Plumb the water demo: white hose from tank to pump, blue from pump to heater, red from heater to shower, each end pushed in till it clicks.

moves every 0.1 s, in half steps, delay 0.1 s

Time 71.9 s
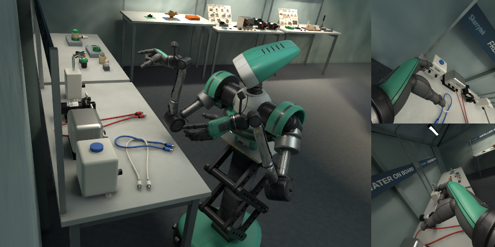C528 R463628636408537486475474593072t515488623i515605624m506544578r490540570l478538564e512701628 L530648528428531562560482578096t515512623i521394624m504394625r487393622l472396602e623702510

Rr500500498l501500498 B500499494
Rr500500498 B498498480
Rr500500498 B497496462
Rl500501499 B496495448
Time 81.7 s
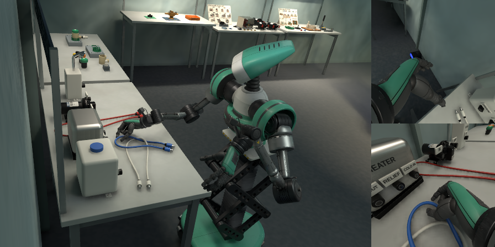C528 R446727611452573452430500571011t515528624i515565626m506544574r490540566l478539560e535716683 L541675487422562510492474596096t515512623i521394624m504394625r487393622l472396602e632703510

Rt500505500i501494500
Rt500504500i501494500
Rt500504500i501494500
Rt500505500i501494500
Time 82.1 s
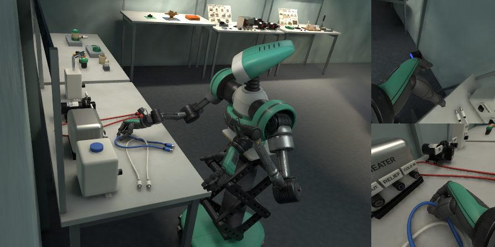C528 R446727611452573452430500571001t515534624i516558626m506544574r490540566l478539560e535716683 L541675487422562510492474596096t515512623i521394624m504394625r487393622l472396602e632703510

Rt500505500i501494500
Rt500505500i501494499
Rt500507499i501492498
Rt500508498
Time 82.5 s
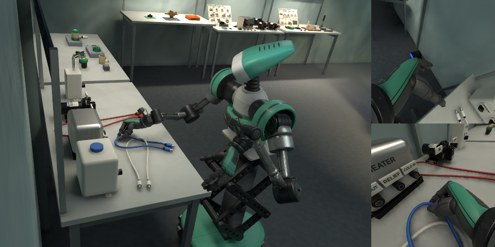C528 R446727611452573452430500571000t515536626i517555627m506544574r490540566l478539560e535716683 L541675487422562510492474596096t515512623i521394624m504394625r487393622l472396602e632703510

Rt501515495i502485495m500500498r500500498l501501498
Rt501521492i503479492m500500497r500500497
Rt502523492i504478491m500500497r500500497l501500497
Rt501522492m500500497r500500497l501500497
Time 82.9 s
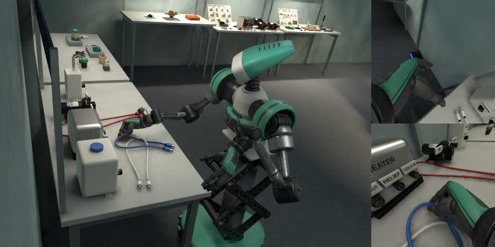C528 R446727611452573452430500571000t516536625i518553626m506544572r490540564l479540558e535716683 L541675487422562510492474596096t515512623i521394624m504394625r487393622l472396602e632703510

Rm500500497r500500497
Rm500500497r500500497l500500498
Rm500500497r500500497l500500498
Rm500500497l500500498
Rm500500497r500501497l500501498
R499496502m500500497l500501498
